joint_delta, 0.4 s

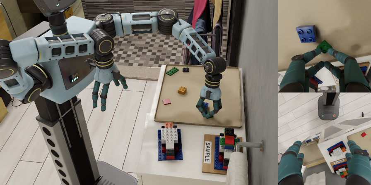R joints 157 29 -124 117 -36 77 153, 338 -85 285, 0 0 -100, 0 100 0, 112, tips 19 -66 131, 19 66 131, -19 66 131, -19 -66 131. L joints 92 41 -109 69 -69 67 27, 576 234 32, 2 -26 -97, 100 9 0, 14, tips 19 15 131, 19 -15 131, -19 -7 127, -19 5 127. Torso joints 796. Base. Camera 984 -759 1062, -47 61 -64, 83 55 -8

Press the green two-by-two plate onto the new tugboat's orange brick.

L508503501508500506506486t500491497i500513495m500504499r500496499 B500500500
